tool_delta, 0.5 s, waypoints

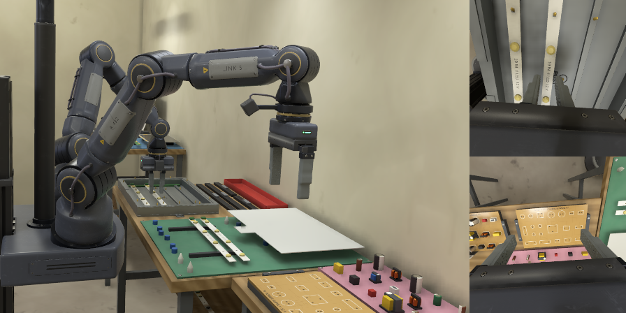R 112 206 1007, 0 100 0, -35 0 94, 110. L -256 434 1908, 0 100 0, 94 0 34, 25. Base. Camera 465, 1 15 99, 100 -6 0

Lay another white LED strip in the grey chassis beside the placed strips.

R500500500500500500500 L418507451500500501503 B500500500
